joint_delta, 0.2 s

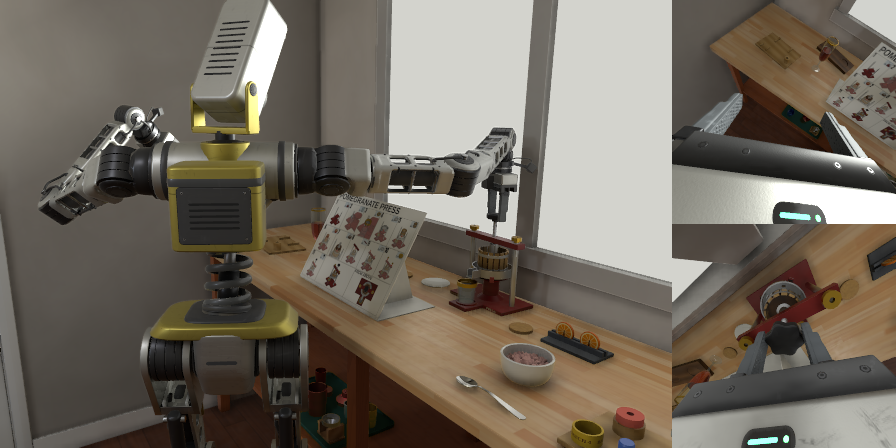R joints 52 82 -30 52 -108 105 46, 320 -690 250, 0 0 -100, -99 -17 0, 47. L joints 56 48 -21 112 -108 87 7, 515 214 380, 63 -44 -64, -58 -82 0, 110. Torso joints 457. Base. Camera -1103 -179 551, 97 -5 -22, -5 -100 0

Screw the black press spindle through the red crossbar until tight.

R499501501502500500508498 B500500500
